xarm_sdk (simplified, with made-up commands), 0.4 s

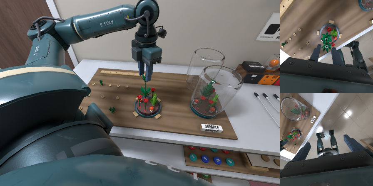R 408 -85 1274, 0 0 -100, 0 -100 0, 110. L 362 325 1021, 0 0 -100, -18 -98 0, 36. Base. Head 47 44. Camera 86 60 1296, 49 52 -70, 73 -69 0
right.set_servo_cartesian([408.0, -84.8, 1273.5, 180.0, 0.0, 0.0])
right.set_gripper_position(850)
left.set_servo_cartesian([361.9, 325.4, 1021.5, -179.8, -0.1, -10.4])
left.set_gripper_position(278)
base.move(0.0, 0.0, 0.0)
head.move(46.8, 44.1)

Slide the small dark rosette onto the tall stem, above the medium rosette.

right.set_servo_cartesian([407.9, -84.8, 1273.5, 180.0, 0.0, 0.0])
left.set_servo_cartesian([363.4, 326.4, 1012.4, -179.8, -0.2, -10.4])
left.set_gripper_position(275)
base.move(0.1, -0.1, 0.0)
